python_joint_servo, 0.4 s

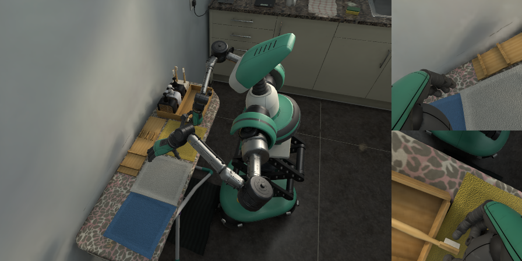R joints 116 22 -105 117 78 -77 -67, 462 -6 823, 78 -17 -60, -56 23 -80, 13, tips 15 27 124, 15 67 125, 6 43 74, -10 40 66, -21 39 60. L joints 77 107 -40 130 88 -74 40, 431 379 995, 0 0 -100, -98 -17 0, 96, tips 15 12 123, 21 -106 124, 4 -107 125, -13 -107 122, -28 -105 102. Torso joints 149. Base. Camera 75 925 1903, 23 -61 -76, -95 -30 -5
right.servo_j([2.018, 0.381, -1.826, 2.038, 1.354, -1.352, -1.163])
right.gripper.move(0.013)
right.move_thumb(0.015, 0.027, 0.124)
right.move_index(0.015, 0.067, 0.125)
right.move_middle(0.006, 0.043, 0.074)
right.move_ring(-0.010, 0.040, 0.066)
right.move_little(-0.021, 0.039, 0.060)
left.servo_j([1.347, 1.862, -0.691, 2.266, 1.542, -1.285, 0.694])
left.gripper.move(0.096)
left.move_thumb(0.015, 0.012, 0.123)
left.move_index(0.021, -0.106, 0.124)
left.move_middle(0.004, -0.107, 0.125)
left.move_ring(-0.013, -0.107, 0.122)
left.move_little(-0.028, -0.105, 0.102)
torso.move(0.149)
base.move(0.000, 0.000, 0.000)

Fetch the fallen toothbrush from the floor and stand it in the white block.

right.servo_j([2.016, 0.383, -1.828, 2.036, 1.351, -1.350, -1.166])
right.gripper.move(0.007)
right.move_thumb(0.015, 0.031, 0.124)
right.move_index(0.015, 0.063, 0.125)
right.move_middle(0.006, 0.043, 0.075)
right.move_ring(-0.010, 0.040, 0.067)
left.move_ring(-0.012, -0.107, 0.122)
